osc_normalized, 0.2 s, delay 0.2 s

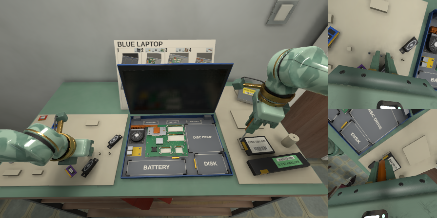R 413 -276 138, 0 0 -100, 94 -35 0, 17. L 391 266 39, 40 0 -92, 0 -100 0, 16. Base. Head -1 47. Camera 152 -1 507, 68 -1 -74, -1 -100 0

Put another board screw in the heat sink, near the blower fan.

[0.000, 0.000, 0.000, 0.000, 0.000, 0.000, 0.74, -0.002, 0.003, -0.007, 0.000, 0.000, 0.000, 0.71, 0.000, 0.000, 0.000, 0.000, 0.000]
